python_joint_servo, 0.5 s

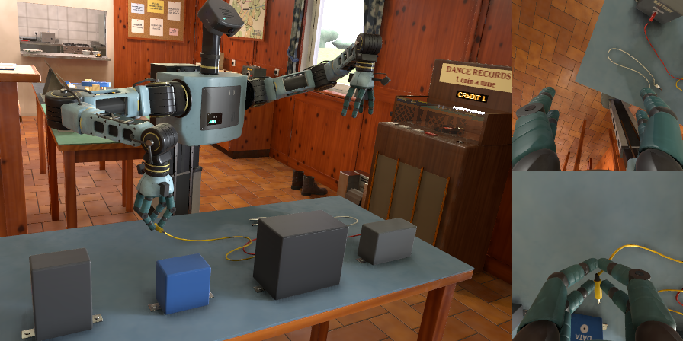R joints 101 107 -108 124 86 -91 -61, 294 -435 101, -10 2 -100, 20 98 0, 0, tips 19 -6 130, 19 7 130, -19 11 131, -19 -11 132. L joints 113 49 -83 83 -77 115 -52, 485 280 359, 0 0 -100, 0 -100 0, 112, tips 19 66 131, 19 -66 131, -19 -66 131, -19 66 131. Torso joints 725. Base. Camera 1099 -1113 571, -56 77 -29, 79 61 9
right.servo_j([1.764, 1.872, -1.879, 2.168, 1.500, -1.587, -1.063])
right.gripper.move(0.000)
right.move_thumb(0.019, -0.006, 0.130)
right.move_index(0.019, 0.007, 0.130)
right.move_middle(-0.019, 0.011, 0.131)
right.move_ring(-0.019, -0.011, 0.132)
left.servo_j([1.968, 0.855, -1.449, 1.454, -1.341, 2.014, -0.903])
left.gripper.move(0.112)
left.move_thumb(0.019, 0.066, 0.131)
left.move_index(0.019, -0.066, 0.131)
left.move_middle(-0.019, -0.066, 0.131)
left.move_ring(-0.019, 0.066, 0.131)
torso.move(0.725)
base.move(0.000, 0.000, 0.000)

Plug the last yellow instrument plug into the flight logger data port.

right.servo_j([1.767, 1.879, -1.872, 2.195, 1.497, -1.598, -1.042])
right.move_thumb(0.019, -0.004, 0.129)
right.move_index(0.019, 0.004, 0.129)
right.move_middle(-0.019, 0.005, 0.129)
right.move_ring(-0.019, -0.004, 0.129)
left.servo_j([1.967, 0.880, -1.446, 1.469, -1.340, 2.013, -0.912])
base.move(0.027, -0.063, -0.001)
